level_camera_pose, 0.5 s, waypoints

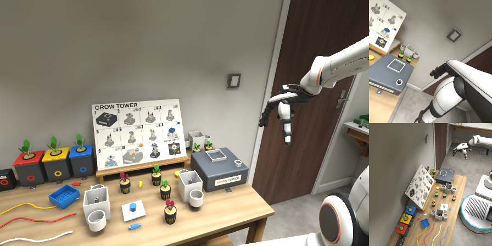R 379 336 726, 0 100 0, -18 0 98, 136, tips 21 -16 175, 33 147 178, 9 149 178, -14 57 94, -30 55 85. Base. Camera 616, 1 39 92, 100 -3 0
R595584432500600500482500598136t500500500i500500500m500500500r500500500l500500500 B500500500

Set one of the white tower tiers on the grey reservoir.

R579592448506600504453500588101t500522502i500479501m500476500l500501500
